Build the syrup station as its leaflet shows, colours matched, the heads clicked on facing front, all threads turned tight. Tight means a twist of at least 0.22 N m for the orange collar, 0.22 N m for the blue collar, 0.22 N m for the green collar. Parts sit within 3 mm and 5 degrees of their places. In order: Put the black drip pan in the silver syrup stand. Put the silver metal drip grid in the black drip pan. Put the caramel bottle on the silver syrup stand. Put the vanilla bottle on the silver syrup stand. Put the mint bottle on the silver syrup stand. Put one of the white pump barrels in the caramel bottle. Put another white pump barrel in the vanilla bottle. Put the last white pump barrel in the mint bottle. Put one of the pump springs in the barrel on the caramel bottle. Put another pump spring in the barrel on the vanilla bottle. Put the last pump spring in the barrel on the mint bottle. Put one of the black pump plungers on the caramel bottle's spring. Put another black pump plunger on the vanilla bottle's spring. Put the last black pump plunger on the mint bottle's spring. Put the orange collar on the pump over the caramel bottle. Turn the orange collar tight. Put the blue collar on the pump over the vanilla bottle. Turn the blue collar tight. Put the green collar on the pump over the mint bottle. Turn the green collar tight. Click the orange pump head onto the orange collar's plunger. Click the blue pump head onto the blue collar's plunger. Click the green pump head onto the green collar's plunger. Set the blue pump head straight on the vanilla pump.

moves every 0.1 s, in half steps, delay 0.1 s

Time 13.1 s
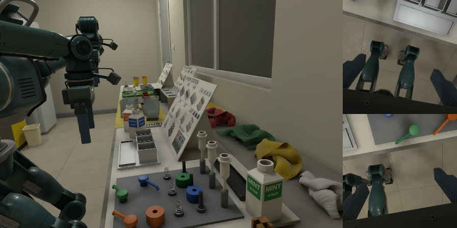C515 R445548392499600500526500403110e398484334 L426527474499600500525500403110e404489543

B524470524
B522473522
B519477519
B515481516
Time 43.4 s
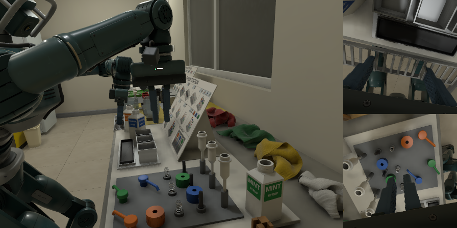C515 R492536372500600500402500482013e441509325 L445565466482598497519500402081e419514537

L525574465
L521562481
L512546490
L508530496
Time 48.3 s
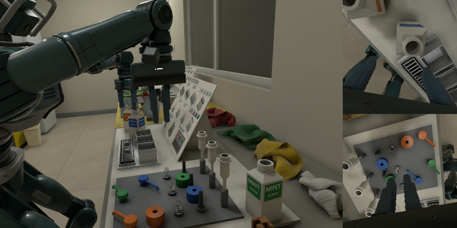C515 R492536372500600500402500482013e441508325 L447558505497600495579499439076e397511559

L489484618506458498500e427490536
L489498604506466498500e435494528
L492516574504476498500
L497524544504486500500
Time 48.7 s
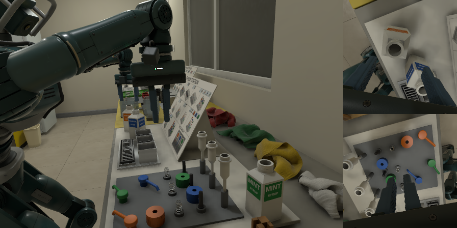C515 R492536372500600500402500482013e441508325 L444556528500600499594499465076e381509567

L499514520
L500504504
hold
L500500498500500500500
L498510498
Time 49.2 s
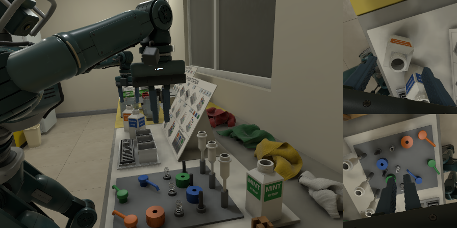C515 R492536372500600500402500482013e441508325 L444558532500600500595500468076e378511568

L494534496
L492554494500502500500
L496562496
L500556500
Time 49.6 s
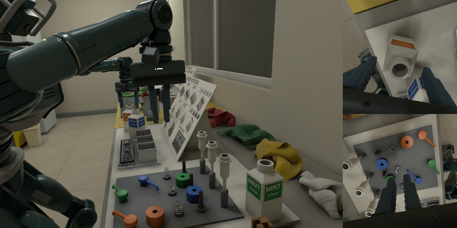C515 R492536372500600500402500482013e441508325 L443567531500600500595500468076e377513568

L500542500
L500526500500500500474
L500512500
hold
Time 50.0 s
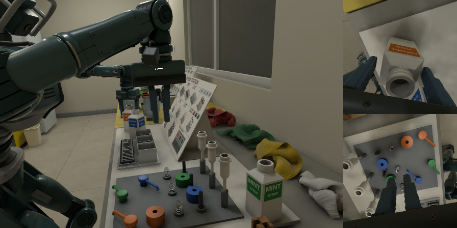C515 R492536372500600500402500482013e441508325 L443575531500600500595500468071e377517568

hold
hold
hold
L500496500
L500484500500500500494
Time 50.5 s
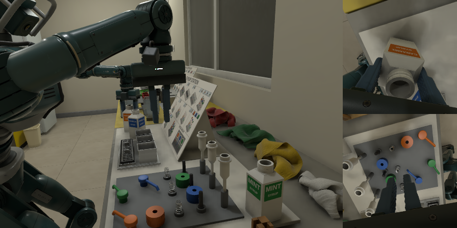C515 R492536372500600500402500482013e441508325 L443575531500600500595500468055e377517568

L500462498500504500500
L502426494500514500500
L506396486500526500500e514456494
L513382470500536500500
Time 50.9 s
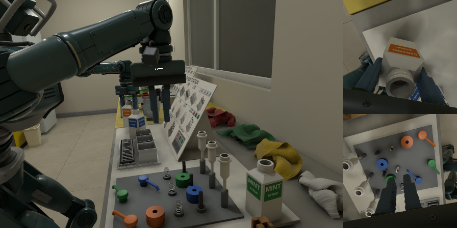C515 R492536372500600500402500482013e441508325 L443566531500600500593500463055e378514568

L521384453500542500500
L532396431500548500500
L541418411500550500500e575444452
L549446395500552500500e580442440
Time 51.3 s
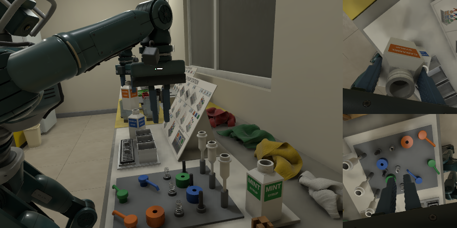C515 R492536372500600500402500482013e441508325 L448541521500600500577500436055e388503563

L553478387500552500500e582462432
L553514387500550500500e584494428
L549548395500546498500
L541578413500542498500
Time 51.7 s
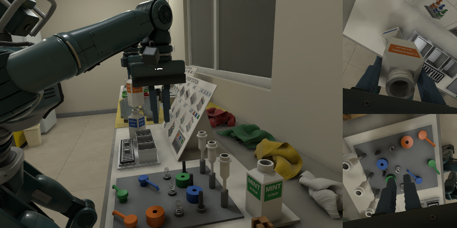C515 R492536372500600500402500482013e441508325 L459536497499600500546500411055e406495549

L530590437500534498500
L517582466498524498500
L506560488498516500500
L500530498
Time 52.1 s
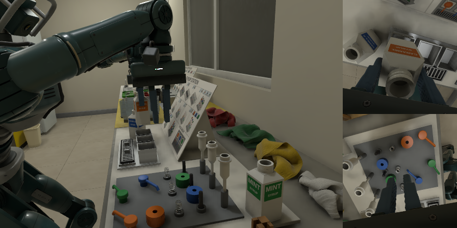C515 R492536372500600500402500482013e441508325 L465553482500600500522500402055e416504539

L500508500
hold
hold
L498506500
L496518500
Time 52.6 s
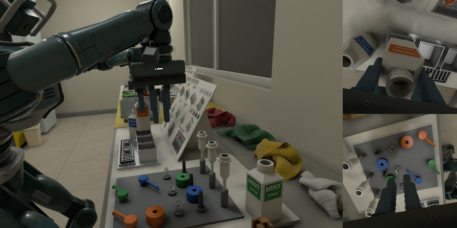C515 R492536372500600500402500482013e441508325 L465557482500600500518500402055e416506539

L496538500
L500554500
L502554500
L500548500
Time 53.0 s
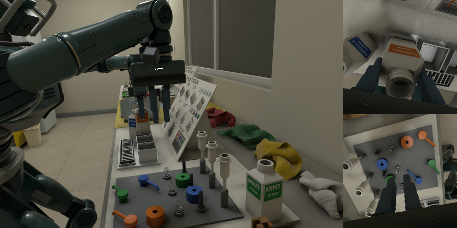C515 R492536372500600500402500482013e441508325 L465564482500600500519500402055e417510540

L500536500
L500524502
L500512500
hold
